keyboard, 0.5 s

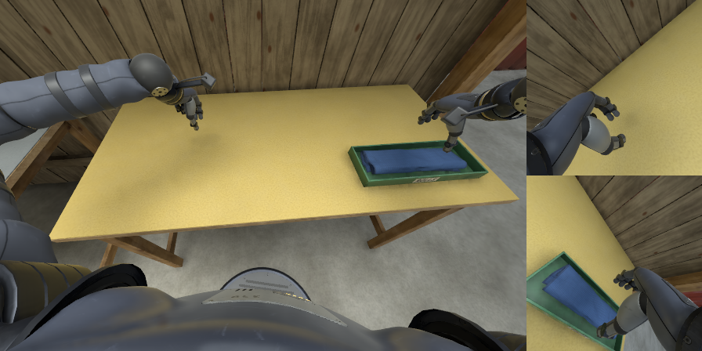R 453 335 364, 31 95 6, -10 -3 99, 88, tips 15 -5 124, 21 98 125, 4 99 125, -13 99 122, -28 99 105. L -210 380 468, 0 100 0, 8 0 -100, 34, tips 15 -22 124, 23 -72 125, 6 -71 125, -10 -40 66, -22 -39 60. Base. Camera 1314, 0 83 56, 100 0 0

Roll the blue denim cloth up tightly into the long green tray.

esc
